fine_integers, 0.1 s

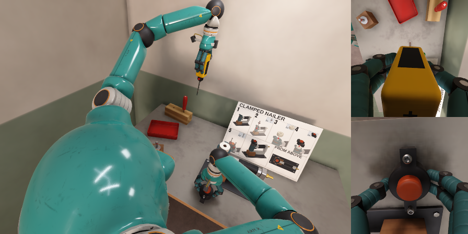R 376 6 26, -1 0 -100, -63 78 0, 53, tips 0 -37 145, 12 34 146, -12 33 147. L 467 359 463, -1 1 -100, 83 55 0, 36, tips 0 28 145, 12 -25 147, -12 -25 147. Base. Camera 29 -291 754, 35 71 -61, 92 -38 8
37607,582,2569,10408,-29536,10,5284,0,-3661,14517,1151,3362,14646,-1151,3305,14652,46672,35944,46337,-14822,-27549,-56,3593,0,2764,14465,1152,-2541,14653,-1151,-2538,14652,0,0,0

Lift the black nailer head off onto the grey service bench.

37620,589,2663,10409,-29553,14,5775,0,-3994,14524,1152,3680,14649,-1152,3623,14656,46631,35938,46485,-14826,-27556,-64,2076,0,417,13659,1151,-667,14071,-1152,-656,14069,-4,-9,1
